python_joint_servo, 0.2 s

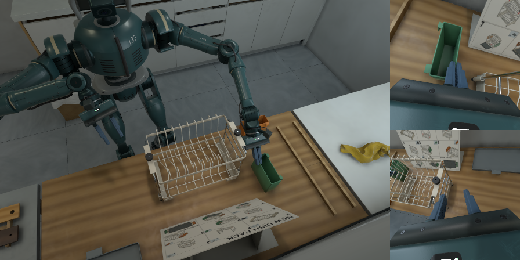R joints 101 55 -82 132 -116 81 70, 460 -156 306, 70 13 -70, 18 -98 0, 40. L joints 84 43 -105 60 -94 27 14, 711 342 95, 70 -12 -71, -16 -99 0, 3. Torso joints 370. Base. Camera 977 -144 1000, -49 30 -82, 49 87 3
right.servo_j([1.770, 0.953, -1.438, 2.311, -2.020, 1.414, 1.215])
right.gripper.move(0.040)
left.servo_j([1.473, 0.757, -1.840, 1.051, -1.646, 0.469, 0.252])
left.gripper.move(0.003)
torso.move(0.370)
base.move(0.000, 0.000, 0.000)

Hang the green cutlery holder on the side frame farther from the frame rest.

right.servo_j([1.778, 0.991, -1.426, 2.314, -2.002, 1.422, 1.200])
left.servo_j([1.499, 0.770, -1.839, 1.076, -1.655, 0.493, 0.266])
left.gripper.move(0.000)
